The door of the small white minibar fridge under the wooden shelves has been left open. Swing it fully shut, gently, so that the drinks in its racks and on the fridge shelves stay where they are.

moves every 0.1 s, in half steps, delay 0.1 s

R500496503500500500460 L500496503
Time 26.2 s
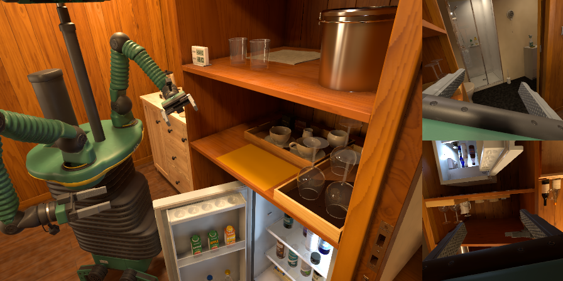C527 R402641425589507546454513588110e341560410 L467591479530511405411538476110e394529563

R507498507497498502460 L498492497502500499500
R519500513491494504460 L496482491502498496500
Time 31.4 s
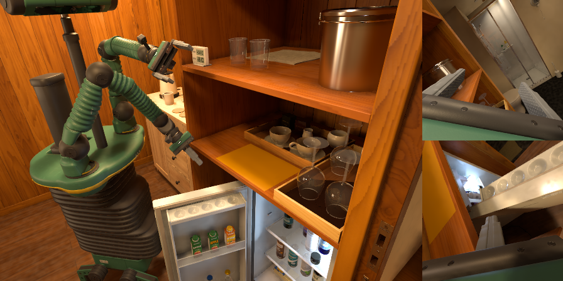C527 R480661496562575477422558477000e397550481 L474541456558503418444575464110e377539565

R498538501e500542500 L497538500e502542499
R498536501e499540498 L497538500e502542499
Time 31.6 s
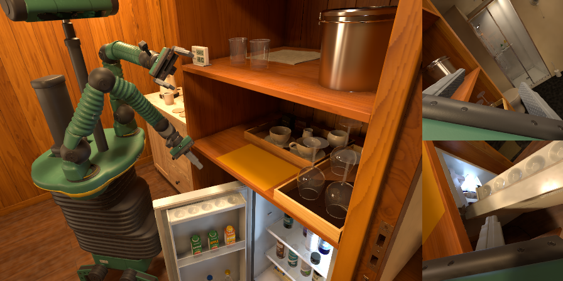C527 R480665496562575477422558477000e398555481 L474546456558503418444575464110e377543565

R497538500e499540498 L497540500e502542499
R497540500e500542500 L497540500e502542499
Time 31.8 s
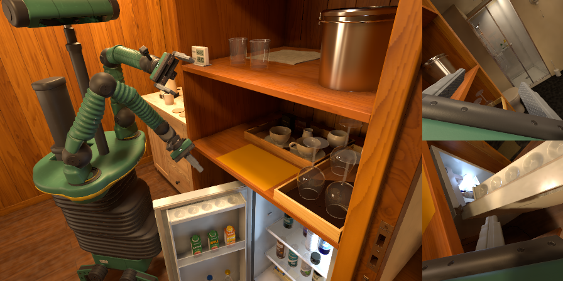C527 R480670496562575477422558477000e398559481 L474550456558503418444575464110e377548565

R498540501e500542500 L497540500e502542499
R500538500e499542498 L497538500e503542500
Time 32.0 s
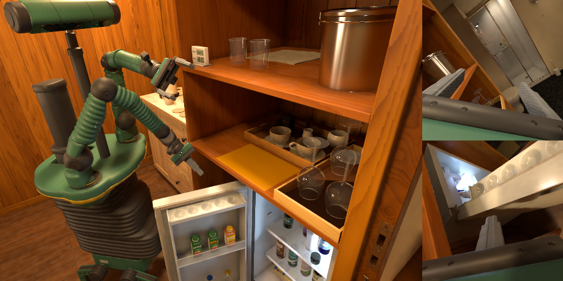C527 R480674496562575477422558477000e398564481 L474555456558503418444575464110e377552565

R499538498e499542498 L497540500e503542500
R497540500e500542500 L496540501e500542500
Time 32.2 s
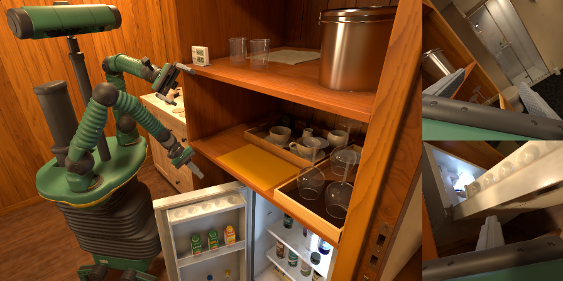C527 R480679496562575477422558477000e397568481 L474559456558503418444575464110e377557565

R498538501e500542500 L498538501e500542500
R498536501e499542498 L498538501e502542499
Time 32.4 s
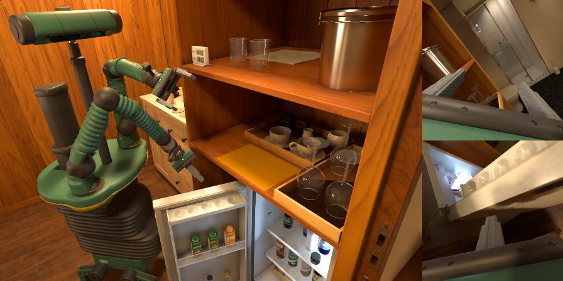C527 R480684496562575477422558477000e398573481 L474564456558503418444575464110e377561565

R498534501e496540498 L497536500e502542499
R497530500e493538497 L497528500e502542499
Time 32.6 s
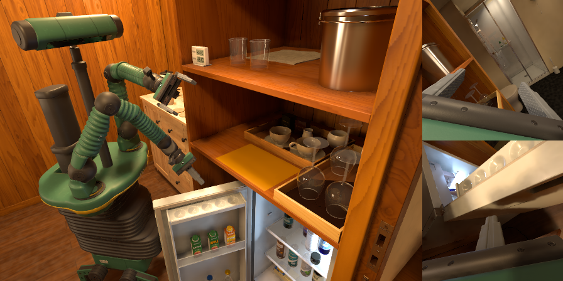C527 R480688496562575477422558477000e397577480 L474568456558503418444575464110e377566565

R497518500e493526497 L497516500e502532499
hold
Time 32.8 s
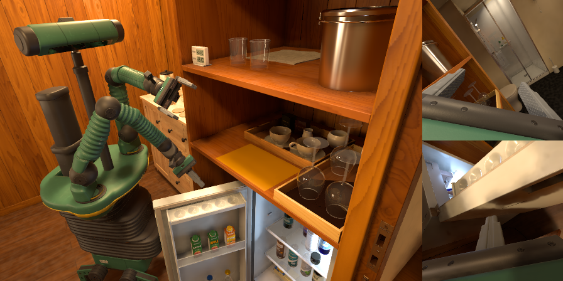C527 R480690496562575477422558477000e396580480 L474570456558503418444575464110e377570565

hold
R500498500 L496498501
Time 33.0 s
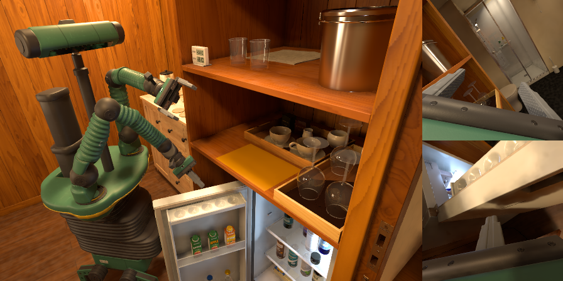C527 R480690496562575477422558477000e396580480 L474570456558503418444575464110e377570565

hold
hold
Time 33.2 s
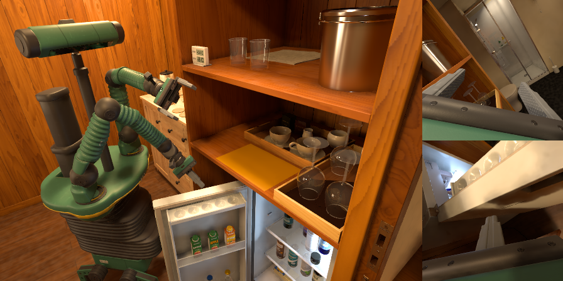C527 R480690496562575477422558477000e396580480 L474570456558503418444575464110e377570565

R497520490
R496540478
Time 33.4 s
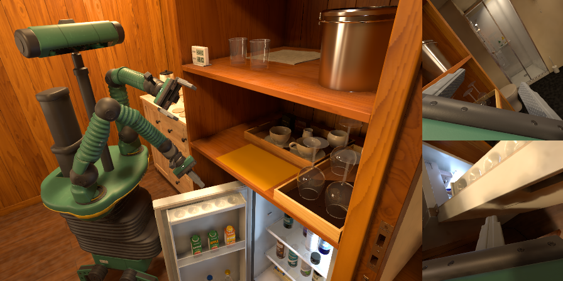C527 R480692495562575477422558477000e397581480 L474570456558503418444575464110e377570565

R499550474
R499550474
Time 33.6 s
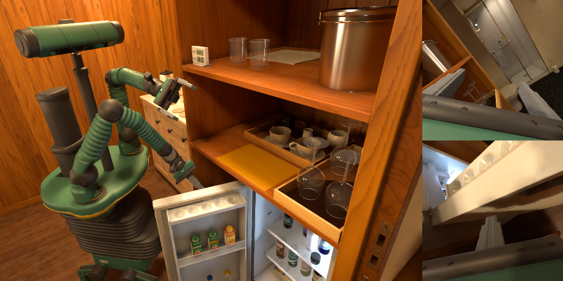C527 R480697493562575477422558477000e401583480 L474571456558503418444575464110e377570565

R499540474
R499526474
